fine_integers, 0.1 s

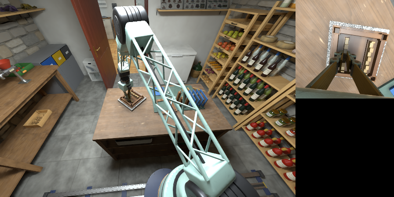R 827 355 908, 2 1 -100, 71 -70 0, 11. Base. Head -5 47. Camera 60 204 1707, 68 -6 -73, -8 -100 0
82708,35504,90832,-28945,-12124,-304,1065,0,0,0,-803,8157

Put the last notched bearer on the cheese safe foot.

82727,35501,90854,-28939,-12131,-231,0,1,10,0,-818,8156
